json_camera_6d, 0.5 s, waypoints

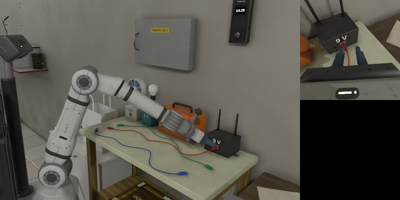R 263 186 1101, 77 47 44, 37 24 -90, 30. Camera 551, 2 -96 -27
{"arm": {"position": [0.263, 0.186, 1.101], "rotation": [0.525, -0.851, -0.017, 0.367, 0.245, -0.897], "gripper": 0.030}}

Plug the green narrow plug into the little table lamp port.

{"arm": {"position": [0.239, 0.193, 1.073], "rotation": [0.566, -0.750, -0.341, -0.226, 0.257, -0.940], "gripper": 0.030}}
